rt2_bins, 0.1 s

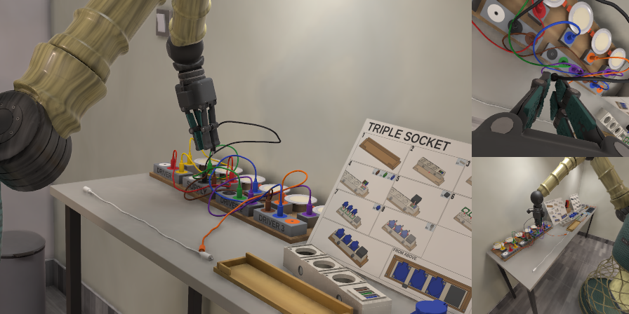R 763 -257 1015, 3 -26 -96, -30 -92 24, 12. Camera -927 -932 1422, 92 32 -24, 34 -94 4

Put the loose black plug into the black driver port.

0 133 124 116 130 116 120 254
